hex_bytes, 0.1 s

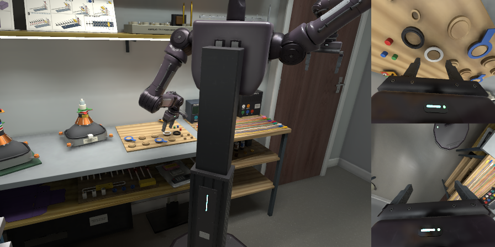R 617 156 1144, 0 100 0, -84 0 55, 110. L -99 603 1483, -28 94 18, -55 0 -84, 66. Base. Camera 661, 1 36 93, 100 -3 0

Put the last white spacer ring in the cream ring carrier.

80080080080080080000081380384280080080066D800800800
